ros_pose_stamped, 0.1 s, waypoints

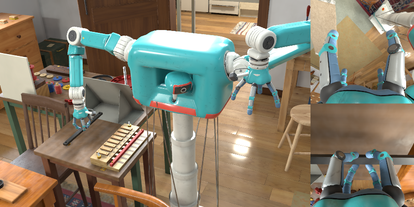R 72 -565 91, 0 0 -100, 71 -70 0, 28, tips 0 -20 122, 21 0 122, 0 21 123, -20 0 122. L 270 379 559, 0 1 -100, 1 -100 0, 126, tips 0 73 123, 73 0 123, 0 -73 123, -73 0 123. Base. Camera 1318 573 1162, -76 -41 -50, -45 89 -6
right_pose: {position: {x: 0.0723, y: -0.5649, z: 0.0913}, orientation: {x: -0.923, y: -0.385, z: 0.002, w: 0.001}}
right_gripper: {position: 0.0276}
right_thumb: {thumb_x: 0.0000, thumb_y: -0.0201, thumb_z: 0.1217}
right_index: {index_x: 0.0206, index_y: 0.0000, index_z: 0.1223}
right_middle: {middle_x: 0.0000, middle_y: 0.0209, middle_z: 0.1226}
right_ring: {ring_x: -0.0204, ring_y: 0.0000, ring_z: 0.1224}
left_pose: {position: {x: 0.2695, y: 0.3791, z: 0.5589}, orientation: {x: -1.000, y: -0.003, z: -0.002, w: 0.003}}
left_gripper: {position: 0.1261}
left_thumb: {thumb_x: 0.0000, thumb_y: 0.0727, thumb_z: 0.1231}
left_index: {index_x: 0.0728, index_y: 0.0000, index_z: 0.1231}
left_middle: {middle_x: 0.0000, middle_y: -0.0728, middle_z: 0.1231}
left_ring: {ring_x: -0.0728, ring_y: 0.0000, ring_z: 0.1231}
base: {forward: 0.0000, left: 0.0000, turn_left: 0.000}

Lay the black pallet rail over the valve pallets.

right_pose: {position: {x: 0.0700, y: -0.5387, z: 0.0927}, orientation: {x: -0.922, y: -0.386, z: 0.000, w: 0.004}}
right_gripper: {position: 0.0139}
right_thumb: {thumb_x: 0.0000, thumb_y: 0.0079, thumb_z: 0.1036}
right_index: {index_x: -0.0192, index_y: 0.0000, index_z: 0.0896}
right_middle: {middle_x: 0.0000, middle_y: -0.0190, middle_z: 0.0897}
right_ring: {ring_x: 0.0196, ring_y: 0.0000, ring_z: 0.0896}
left_pose: {position: {x: 0.2692, y: 0.3793, z: 0.5589}, orientation: {x: -1.000, y: -0.008, z: 0.004, w: 0.000}}
base: {forward: 0.0005, left: -0.0001, turn_left: 0.000}
